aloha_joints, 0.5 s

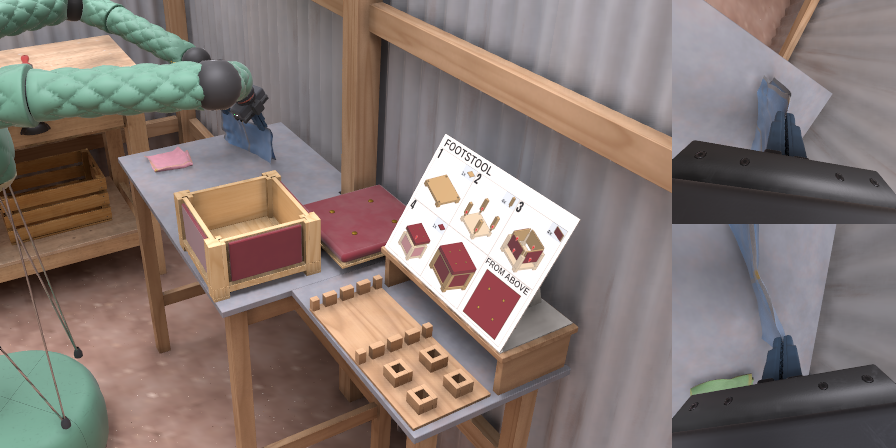R joints 92 23 -110 92 -116 56 151, 900 29 124, 45 13 -88, 83 30 47, 2. L joints 85 43 -100 105 -126 74 -2, 850 197 125, 45 13 -89, 84 27 47, 2. Torso joints 724. Base. Camera 43 -1941 1103, 42 74 -53, 87 -49 1
[1.476, 0.749, -1.744, 1.824, -2.206, 1.293, -0.042, 0.02, 1.604, 0.404, -1.912, 1.597, -2.018, 0.974, 2.629, 0.02, 0.724, 0.000, 0.000, 0.000]

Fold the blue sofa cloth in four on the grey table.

[1.450, 0.761, -1.752, 1.902, -2.250, 1.321, 0.027, 0.01, 1.590, 0.445, -1.923, 1.692, -2.082, 0.988, 2.700, 0.01, 0.724, 0.000, 0.000, 0.000]
